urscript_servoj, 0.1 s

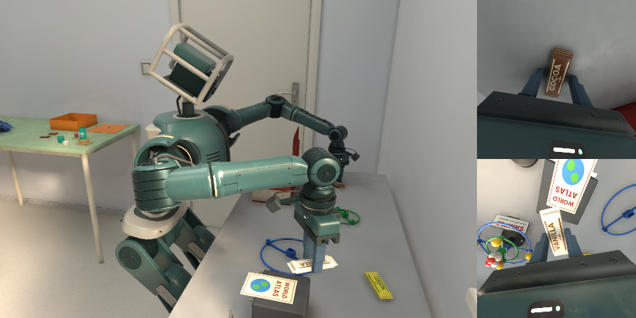R joints 128 64 -121 92 -74 94 -5, 456 -399 164, 0 0 -100, -48 88 0, 31. L joints 106 57 -121 84 101 -73 -21, 503 388 12, 0 0 -100, -69 -73 0, 52. Torso joints 247. Base. Camera 468 -1032 611, -24 91 -34, 97 26 -1
servoj([2.2356, 1.1227, -2.1075, 1.5987, -1.2932, 1.6388, -0.0875]) # right
rq_move(182) # right
servoj([1.8418, 1.0024, -2.1074, 1.4621, 1.7546, -1.2820, -0.3654]) # left
rq_move(135) # left
set_torso([0.247])
set_base([0.000, 0.000, 0.0000])

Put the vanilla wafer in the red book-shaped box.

servoj([2.2350, 1.1214, -2.1075, 1.5975, -1.2927, 1.6388, -0.0875]) # right
rq_move(187) # right
servoj([1.8387, 1.0013, -2.1075, 1.4598, 1.7547, -1.2796, -0.3666]) # left
rq_move(186) # left
set_base([0.000, 0.000, -0.0001])
